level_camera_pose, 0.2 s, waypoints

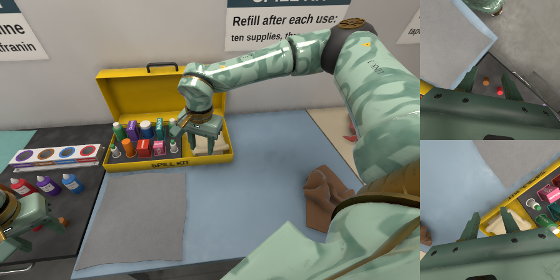R -25 417 371, 1 100 -1, -93 1 37, 46. L -378 456 134, -1 100 1, -82 0 -57, 54. Base. Head -34 46. Camera 568, 0 72 70, 100 0 0
R494604343501600499407501537046 L405614284499600501418500443054 B500500500 E500500

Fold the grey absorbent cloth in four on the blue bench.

R494604343501600499407501536046 L405614284499600500418500443054 B497542444
